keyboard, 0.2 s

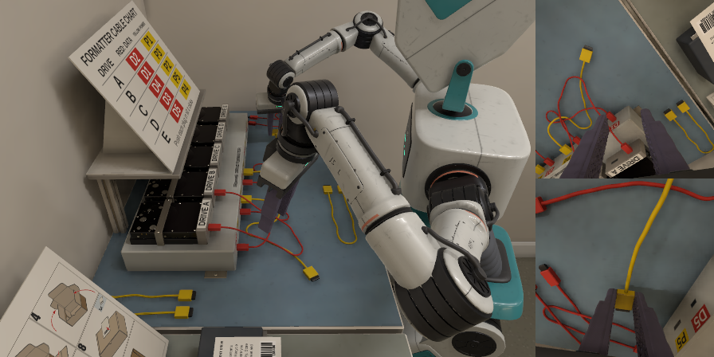R 16 675 1176, -5 91 40, -99 -1 -12, 23. L 4 511 570, -22 97 14, -53 0 -85, 44. Base. Camera 722, -1 60 80, 100 1 0

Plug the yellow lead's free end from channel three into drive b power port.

R> a11 r21 s34 q9 x23
